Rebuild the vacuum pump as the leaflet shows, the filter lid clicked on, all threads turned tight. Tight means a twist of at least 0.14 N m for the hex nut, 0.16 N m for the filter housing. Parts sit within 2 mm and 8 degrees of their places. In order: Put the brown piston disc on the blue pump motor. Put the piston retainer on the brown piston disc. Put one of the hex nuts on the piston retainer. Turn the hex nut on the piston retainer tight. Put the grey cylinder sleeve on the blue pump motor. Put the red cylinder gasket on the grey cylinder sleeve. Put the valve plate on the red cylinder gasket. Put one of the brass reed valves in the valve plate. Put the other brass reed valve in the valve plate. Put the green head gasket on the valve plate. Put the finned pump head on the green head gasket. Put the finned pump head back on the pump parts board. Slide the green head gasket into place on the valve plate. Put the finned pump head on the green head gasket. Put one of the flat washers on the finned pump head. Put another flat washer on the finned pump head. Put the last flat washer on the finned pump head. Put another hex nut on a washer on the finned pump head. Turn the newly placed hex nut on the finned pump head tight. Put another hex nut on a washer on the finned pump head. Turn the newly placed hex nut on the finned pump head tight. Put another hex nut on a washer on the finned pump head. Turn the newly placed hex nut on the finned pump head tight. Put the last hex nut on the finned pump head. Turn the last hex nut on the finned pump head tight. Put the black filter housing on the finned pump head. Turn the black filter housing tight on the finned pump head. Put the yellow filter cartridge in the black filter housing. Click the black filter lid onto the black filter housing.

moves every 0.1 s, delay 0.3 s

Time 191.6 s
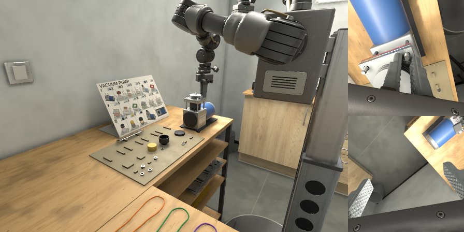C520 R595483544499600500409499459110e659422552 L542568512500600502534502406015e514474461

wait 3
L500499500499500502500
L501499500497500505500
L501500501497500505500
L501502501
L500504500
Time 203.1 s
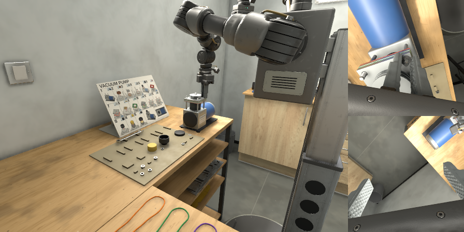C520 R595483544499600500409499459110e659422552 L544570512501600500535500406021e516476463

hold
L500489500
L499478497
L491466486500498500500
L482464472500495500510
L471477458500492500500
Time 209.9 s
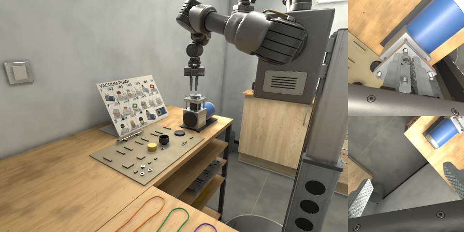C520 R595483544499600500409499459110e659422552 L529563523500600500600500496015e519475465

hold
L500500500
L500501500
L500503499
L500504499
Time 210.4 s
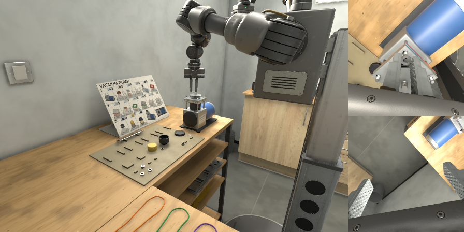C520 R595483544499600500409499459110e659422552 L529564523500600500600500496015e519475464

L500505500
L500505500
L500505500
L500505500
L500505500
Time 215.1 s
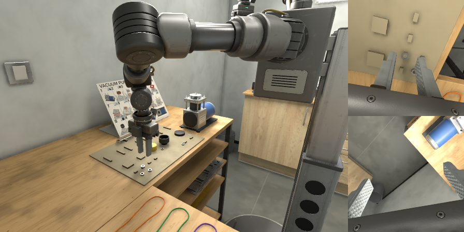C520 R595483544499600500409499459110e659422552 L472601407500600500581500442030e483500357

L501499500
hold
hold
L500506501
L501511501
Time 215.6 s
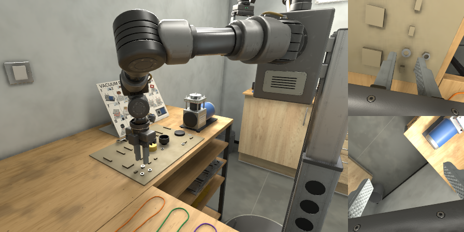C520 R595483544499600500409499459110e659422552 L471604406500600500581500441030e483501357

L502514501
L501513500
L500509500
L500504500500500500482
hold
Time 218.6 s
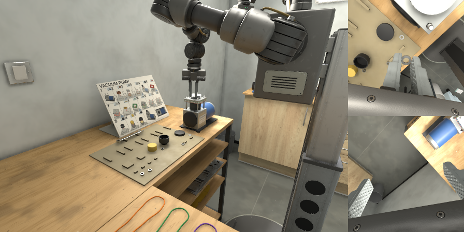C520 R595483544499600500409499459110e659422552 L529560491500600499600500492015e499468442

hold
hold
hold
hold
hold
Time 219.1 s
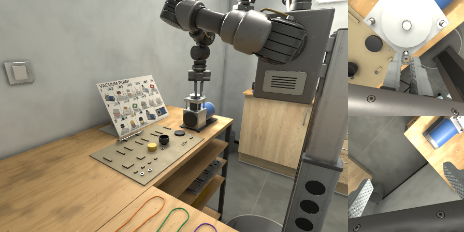C520 R595483544500600500409500459110e659422552 L533564497500600500600500495015e503471449

L500501501
L499503500
L500505500
L500506499
L500506500
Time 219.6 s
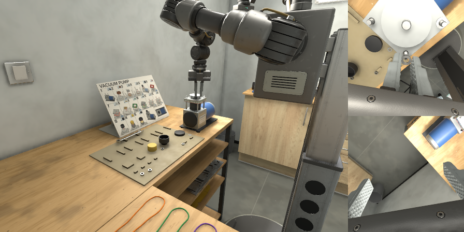C520 R595483544499600500409499459110e659422552 L533564498500600500600500495015e503472449

L500506500
L500506500
L500506500
L500506500
L500505500
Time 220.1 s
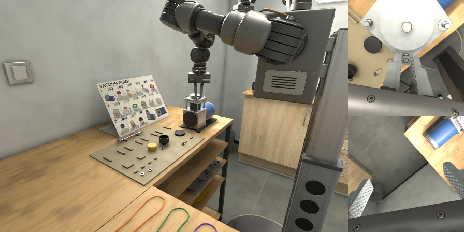C520 R595483544499600500409499459110e659422552 L533567497500600500600500495015e503474450

L500503499
hold
hold
L500500500
L500500500500500500505
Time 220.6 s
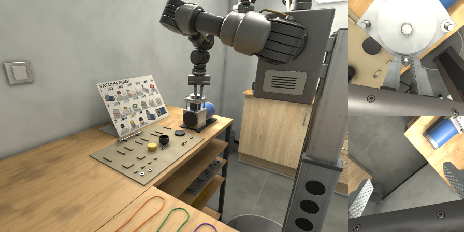C520 R595483544499600500409499459110e659422552 L533569497500600500600500495015e503475450

hold
hold
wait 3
L500489500
L500479499500497500500
L497473495500486500500
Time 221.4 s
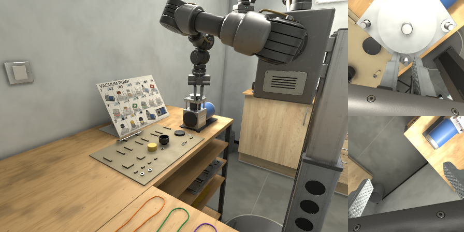C520 R595483544499600500409499459110e659422552 L533569497500600500600500495020e503475450

L494475489500472500500e496481485
L489484483500459500500e491486481
L487494480500451500500e489490480
L488504481500447500500e489497484
L490510485500446500500e490505489
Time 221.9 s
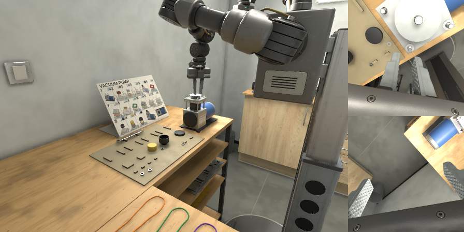C520 R595483544499600500409499459110e659422552 L531559494500600500596500528020e501468445

L492517488500446500500e488516492
L493523488500446499500e487524493
L493529488500445500500e487528494
L492532488500445500500e488530495
L493532489500445500500e489530495
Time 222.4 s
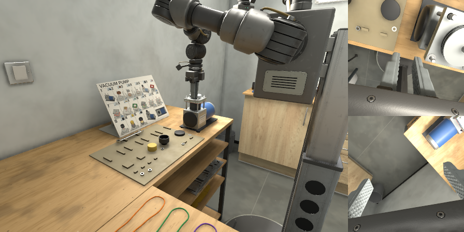C520 R595483544499600500409499459110e659422552 L526565486500600500538500592020e495472439

L494529491500446500500e493522497
L496528492500446500500e496515498
L496527493500449500500e496518498
L497529494500459500500e495525498
L496532495500472500500e496528499
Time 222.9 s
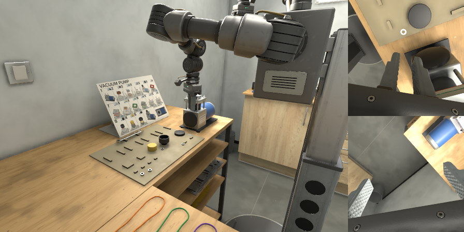C520 R595483544500600500409499459110e659422552 L523580482500600500449500586020e491484437

L498538497500486500500
L499541498e500536501
L500540500e501536502
L500535500
L500521500
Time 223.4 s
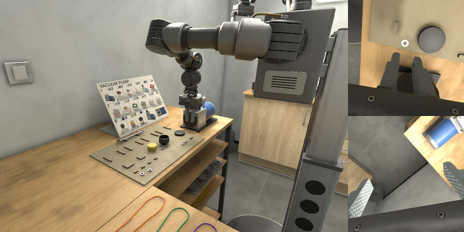C520 R595483544499600500409499459110e659422552 L522597479500600500418500557020e490498437

hold
hold
hold
L500505498
L500511497
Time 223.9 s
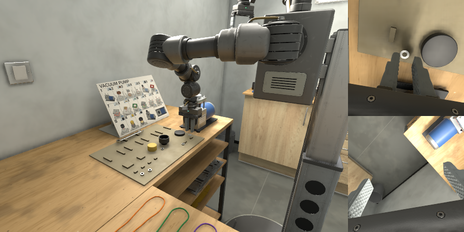C520 R595483544499600500409499459110e659423551 L522606479500600500418500558020e490507437

L500514497
L500512498
L500508499
L500504500500500500492
hold
hold
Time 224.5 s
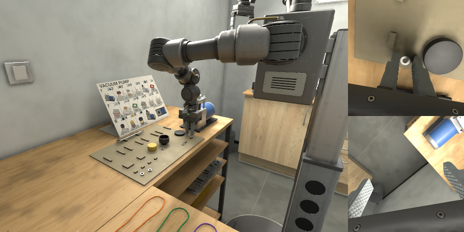C520 R595483544500600500409499459110e659423551 L522611478500600500418500558020e490511437

hold
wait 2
L500492500
L500482500
L500466501
L500453503500501500500
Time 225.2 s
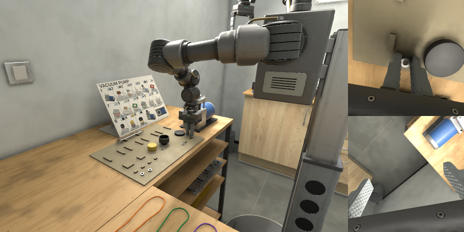C520 R595483544499600500409499459110e659423551 L522611478500600500418500558015e490510437

L499443509500508500500e501455502
L498441515500516500500e504451504
L498440522500521500500e509450508
L497442526499521500500e513451510
L496444530499520500500e520446513
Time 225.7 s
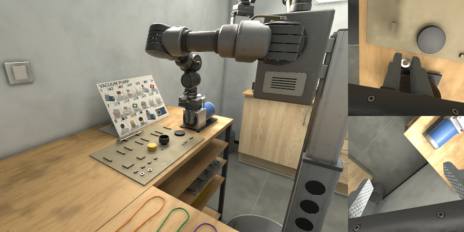C520 R595483544500600500409500459110e658423551 L521588482500600500424500565015e490493437

L496448534500519500500e524450515
L494459541500520500500
L494475545500521500500
L495496537500516500500
L497511523500509500500
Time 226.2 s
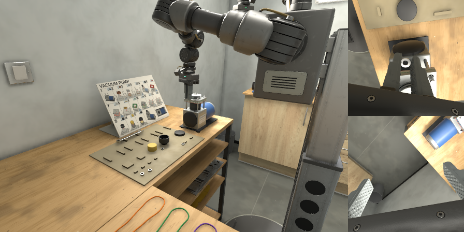C520 R595483544500600500409500459110e659422552 L519563497500600500451500587015e499470444

L498513509
L498506502
L499501499
hold
hold
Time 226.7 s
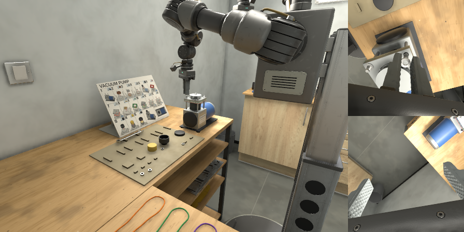C520 R595483544500600500409499459110e659422552 L518564508500600499465501594015e506471452

hold
L500502501
L500503500
L500504499
L500504499
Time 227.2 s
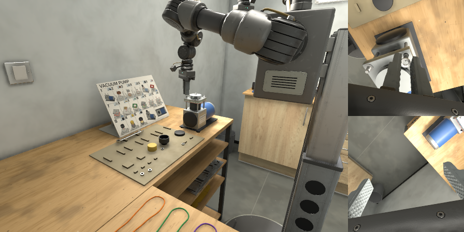C520 R595483544499600500409499459110e659422552 L518564508500600499465501594015e505472452

L501505500
L501505500
L500505500
L500505500
L500500499
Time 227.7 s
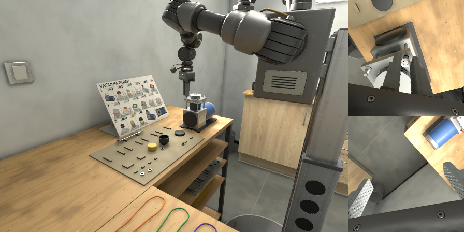C520 R595483544499600500409499459110e659422552 L518566508500600500465501594015e505473452

hold
hold
hold
hold
hold
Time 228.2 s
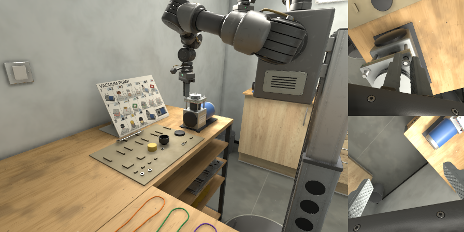C520 R595483544499600500409499459110e659422552 L518567508500600500465500594015e505474452

hold
hold
L499500500
hold
hold
L500501500
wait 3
L500499500501500499500
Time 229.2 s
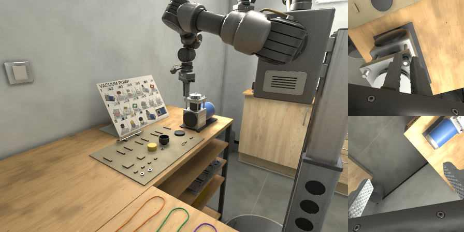C520 R595483544499600500409499459110e659422552 L518567508500600500465501594014e505474452

L500500500502500495500
L500500500504500491500
L500501499505500488500
L500501499505500487500
L500501499505500488500
L500501500504500490500
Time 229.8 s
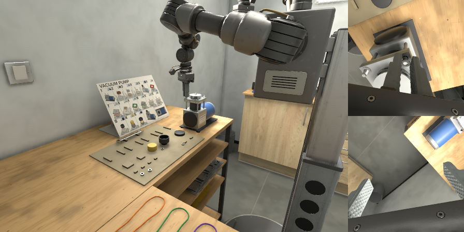C520 R595483544499600500409499459110e659422552 L518567508508600503465500594014e500476448

L500501500503501494500
L500502500
L501503500500500500500
L501503500
L500503500
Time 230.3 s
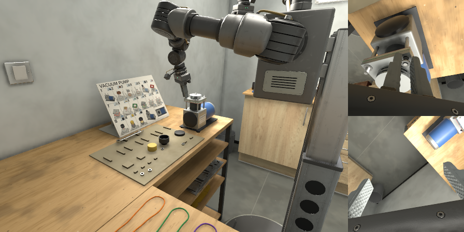C520 R595483544499600500409499459110e659422552 L518568508524597510465499594015e495480442

L500503500
hold
hold
hold
L500499500500500500506
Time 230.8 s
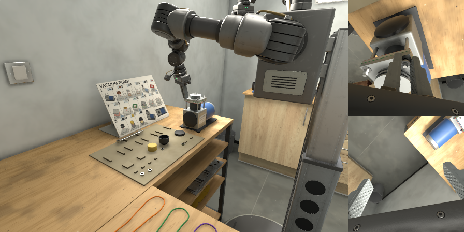C520 R595483544499600500409499459110e659422552 L518569508524597509465500594014e495481442

hold
hold
hold
hold
hold
L500492499
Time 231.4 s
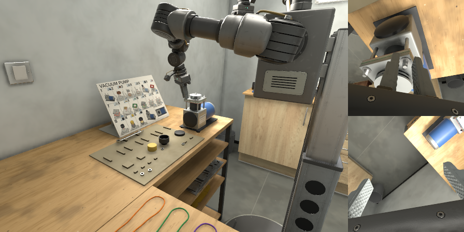C520 R595483544499600500409499459110e659422552 L518569508524597509465500594020e495481442

L499484496500501500500
L492478481500508502500
L485482463499515504507
L478499448498520505500e486483467
L476520441498521505500e484494466
L475535439499522506500
L475539442500523506500
